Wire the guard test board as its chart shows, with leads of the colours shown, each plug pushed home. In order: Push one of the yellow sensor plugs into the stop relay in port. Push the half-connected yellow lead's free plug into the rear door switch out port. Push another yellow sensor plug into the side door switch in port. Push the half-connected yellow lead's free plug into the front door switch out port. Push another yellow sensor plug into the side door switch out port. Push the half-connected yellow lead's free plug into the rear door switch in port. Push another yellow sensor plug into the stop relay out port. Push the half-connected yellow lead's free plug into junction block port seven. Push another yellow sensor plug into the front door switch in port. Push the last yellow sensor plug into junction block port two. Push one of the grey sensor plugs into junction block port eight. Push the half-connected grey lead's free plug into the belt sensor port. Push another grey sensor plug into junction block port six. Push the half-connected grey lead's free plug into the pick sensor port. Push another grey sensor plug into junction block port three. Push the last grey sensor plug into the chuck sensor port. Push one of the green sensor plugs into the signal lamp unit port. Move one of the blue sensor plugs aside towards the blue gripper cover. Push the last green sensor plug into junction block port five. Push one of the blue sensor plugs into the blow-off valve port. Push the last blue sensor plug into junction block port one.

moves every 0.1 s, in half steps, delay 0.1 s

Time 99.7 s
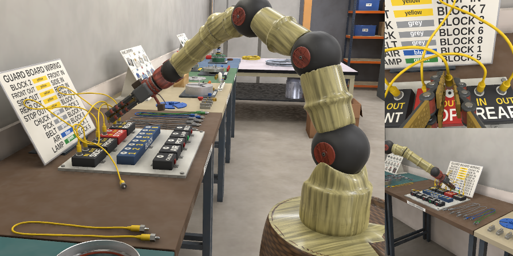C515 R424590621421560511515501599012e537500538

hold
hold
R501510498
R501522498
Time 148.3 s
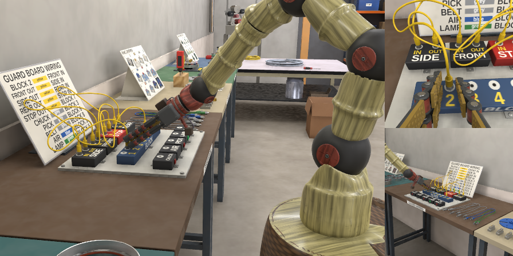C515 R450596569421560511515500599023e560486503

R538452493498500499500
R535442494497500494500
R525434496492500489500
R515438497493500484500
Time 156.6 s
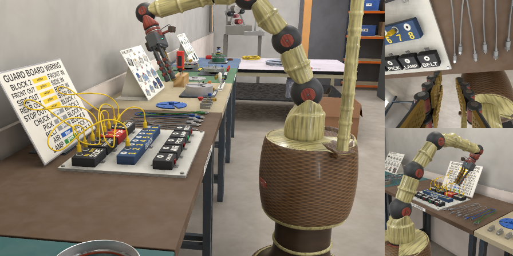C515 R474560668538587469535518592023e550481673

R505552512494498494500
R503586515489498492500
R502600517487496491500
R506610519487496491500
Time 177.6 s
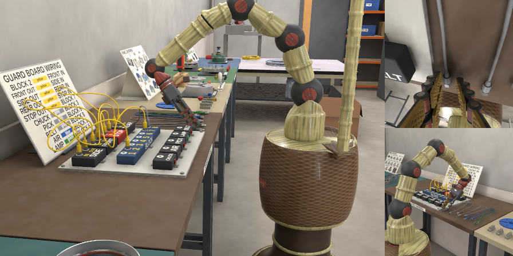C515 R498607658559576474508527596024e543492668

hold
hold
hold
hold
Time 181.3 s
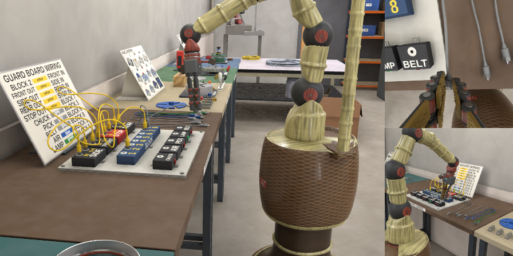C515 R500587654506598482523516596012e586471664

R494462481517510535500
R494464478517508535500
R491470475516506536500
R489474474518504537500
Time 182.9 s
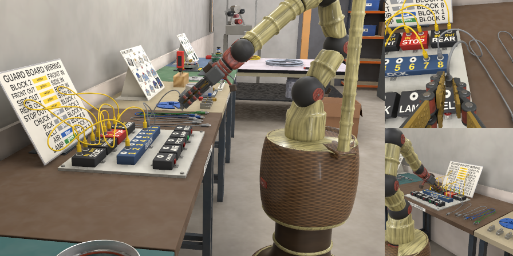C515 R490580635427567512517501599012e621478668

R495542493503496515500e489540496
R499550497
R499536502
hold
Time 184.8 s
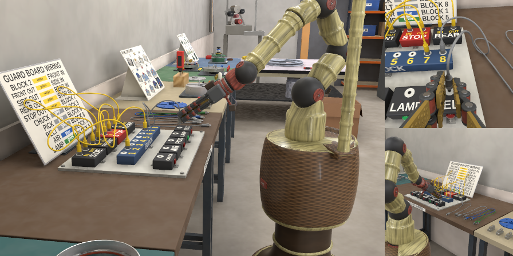C515 R489593634421560511515500599012e618490666

R501508503
R501508503
R504508502
R504506502
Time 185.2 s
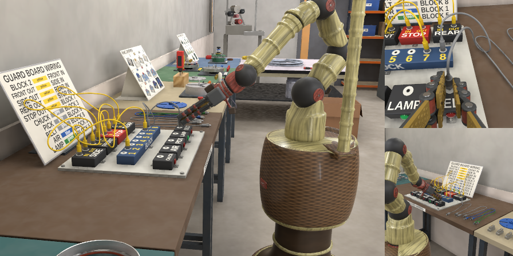C515 R489595634421560511515501599012e617491666

hold
hold
R504510502
R504518502
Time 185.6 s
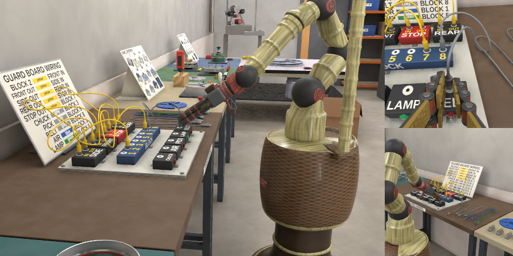C515 R489595634420559511515501599012e617492666

R504522502
R504524502
R504524502
R504516502
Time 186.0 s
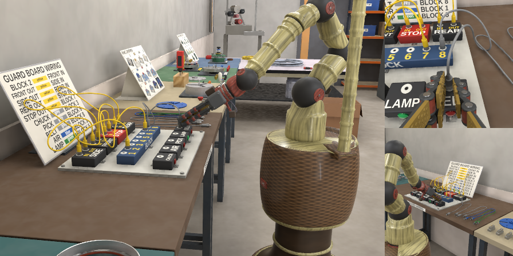C515 R489597634419558512515501599012e617493666

R504508502
R502502501
R501496503
R501494503
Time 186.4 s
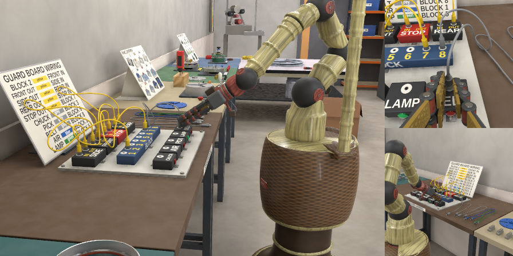C515 R489597634420559512515501599012e617493666

R501492503
hold
hold
R502492501501500503511
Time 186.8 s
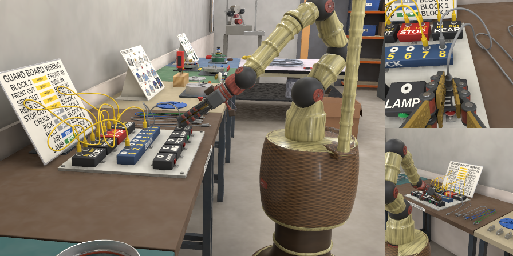C515 R489597634421561511515501599012e617492666

hold
hold
hold
hold
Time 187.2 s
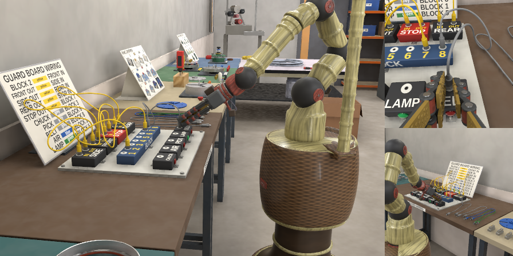C515 R489597634421560512515500599013e617492666

hold
R503502504
hold
R506494501
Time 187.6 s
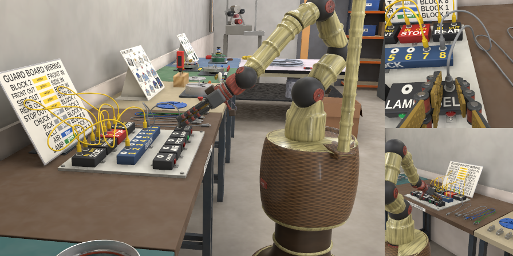C515 R489597634421560512514500599023e617492666

R516484500
R528470499
R538458498
R535446499498502495500
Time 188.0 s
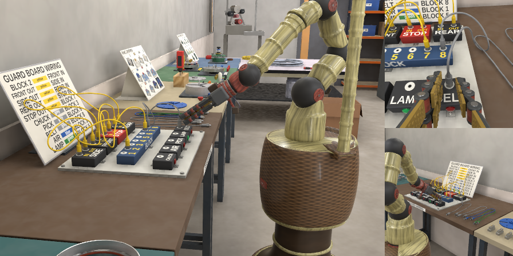C515 R492593633420559511514500599023e620491668

R526444498498504487500
R514448499496504482500
R509456500495506477500
R505462503495506477500
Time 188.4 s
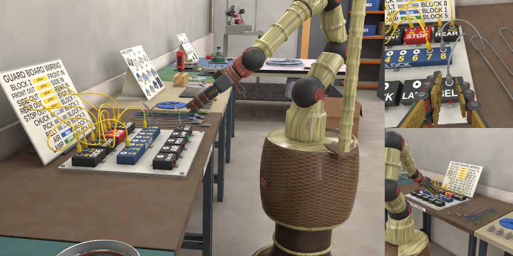C515 R497583632426566512516501599023e624483671

R504464502495506477500
R503466506494504478500
R502466513494504478500
R500470521494504478500
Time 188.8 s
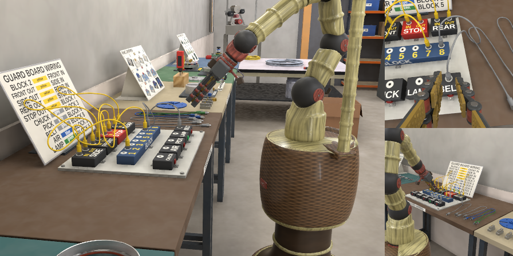C515 R498576633438578511520502598023e623474669

R497476526492504477500
R495484534492504477500
R495490538491504475500
R495498543490502472500
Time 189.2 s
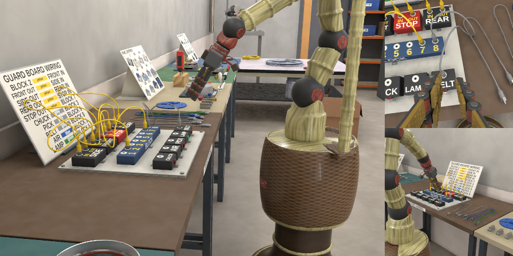C515 R497572638452587508523504597023e621470667

R493502546489502471500
R491508550487500470500
R489510553486498467500
R487512557485494465500
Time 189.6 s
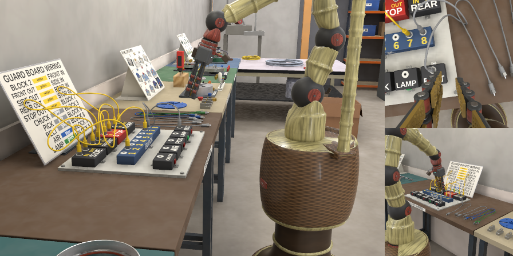C515 R495573647471596500525508597023e613468663

R486516559484492464500
R486518559484492464500
R489516558485490465500
R490516556487488465500
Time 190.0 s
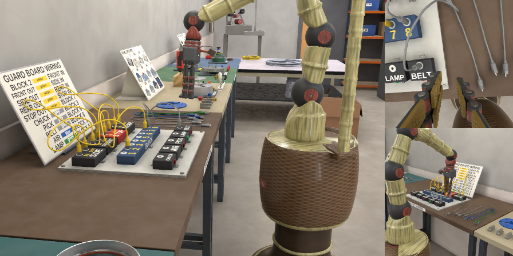C515 R492577659497599487522513597023e594468663

R491518554487486465500
R490520552487484465500
R489520549487482465500
R490524547487482465500
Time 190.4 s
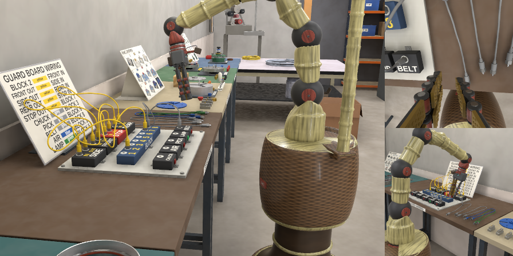C515 R490580670523595478516519597023e573474669

R489528544489480466500
R490534538491480467500
R493540530491480466500
R496548516493482471500
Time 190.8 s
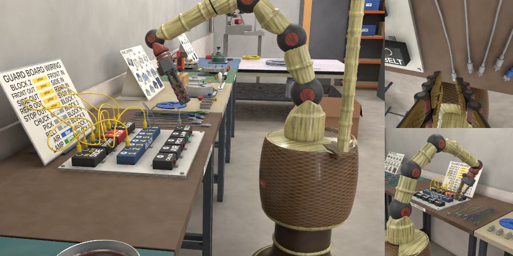C515 R487587679548584474508525596023e551485675

R497556501495486479500
R501544494499492490500
R504522493
hold
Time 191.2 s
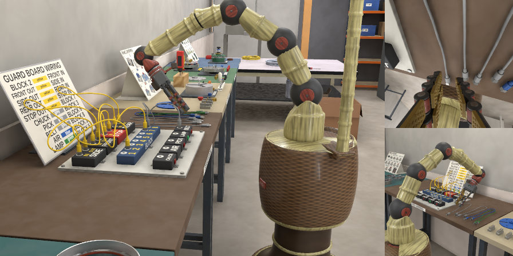C515 R486597679561576476503528596023e537496678

R503496499
hold
hold
hold
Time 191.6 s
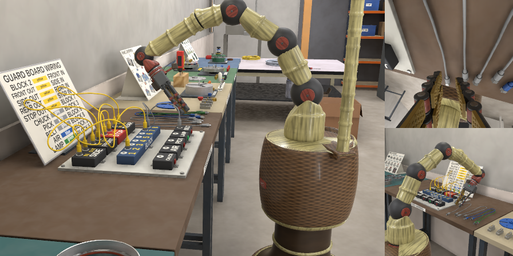C515 R486597679560576476503528596023e537496678

R503496495
hold
hold
hold
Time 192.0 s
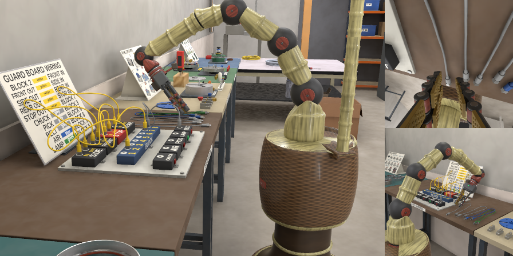C515 R486597679560576476503528596023e537496677

R518500496
R538504493500498500500
R558508491500496500500
R568510489500496500500
R570514488501496498500
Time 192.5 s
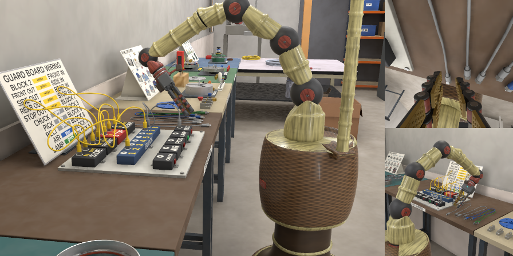C515 R492598678561576477502528596023e541493677

R564520487501496498500
R544526486500496500500
R526530487
R510526490500498500500
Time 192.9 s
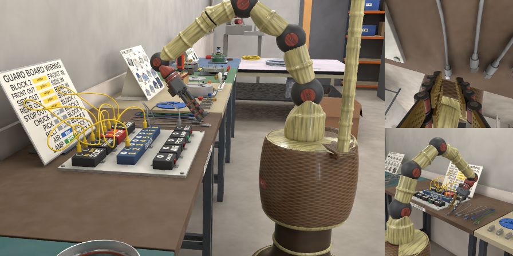C515 R505603675561576478500528596023e547489675

R504520493
R503514495
R502510496
hold
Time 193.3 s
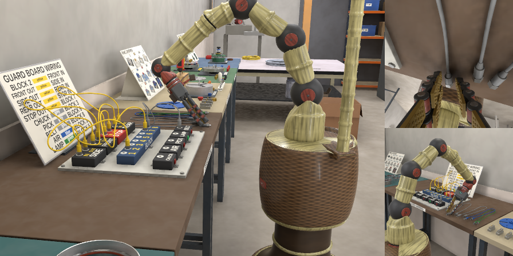C515 R506608674562576479499528596023e545491674

hold
hold
R501502498500500500477
hold
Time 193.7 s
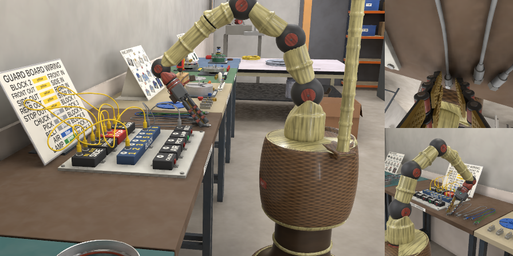C515 R506608674562576479499527596023e545491674

hold
hold
hold
R504500497
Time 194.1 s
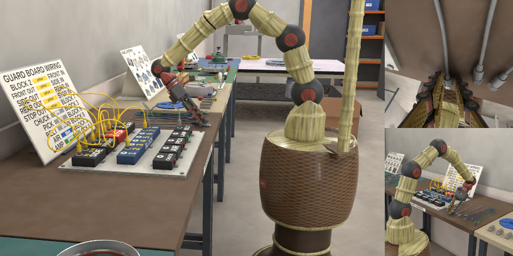C515 R506608674562575479499527596016e545491674

hold
hold
hold
hold
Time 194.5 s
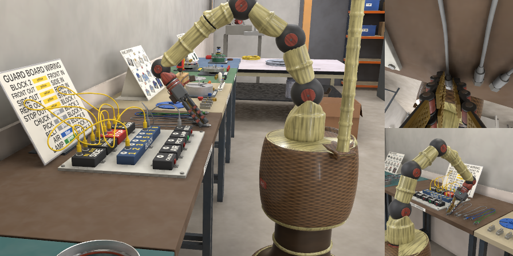C515 R506608673562575479499528596012e545491674

hold
hold
hold
hold
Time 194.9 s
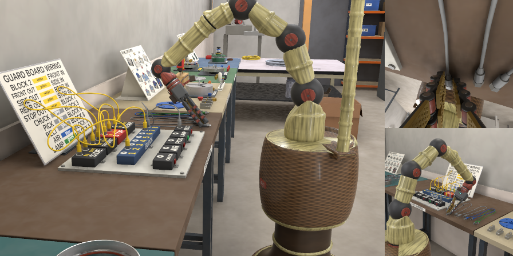C515 R506608673562576479499528596012e545491674

hold
hold
hold
hold
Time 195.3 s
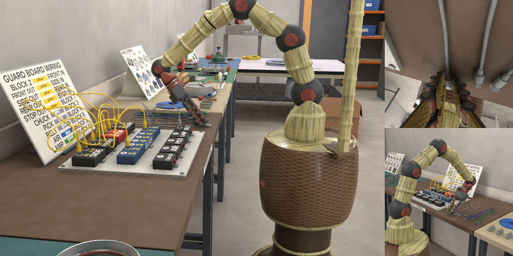C515 R506608673562576479499528596012e545491674

R501472498503502504500
R498444495504506509500
R496418491507512520500
R496412486510516528500
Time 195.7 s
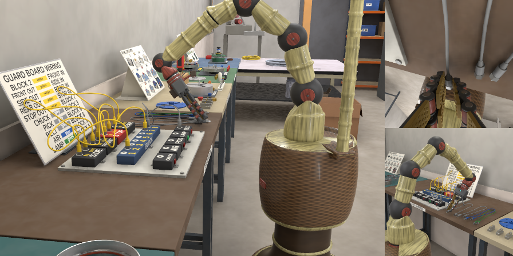C515 R505602673558579479500526597012e549488673

R492410482509520533500
R487414474511520534500
R478420470511520534500
R473424462512520532500
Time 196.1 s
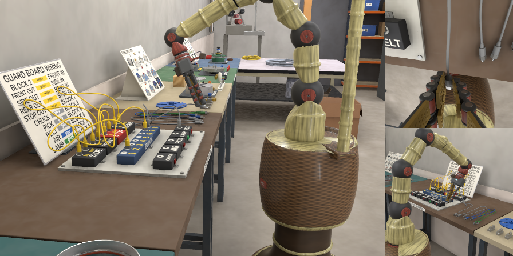C515 R503584669535591479508519598012e569476670

R468430455514518533500
R462438449515516535500
R457448442514514537500
R453456440512514536500
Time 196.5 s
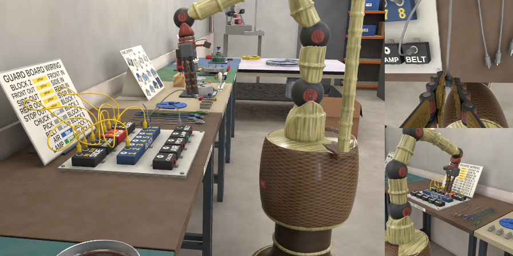C515 R495571659510599486517512598012e586469664

R448466437515512535500
R445474433515510535500
R443482430516508538500
R441486429515506540500
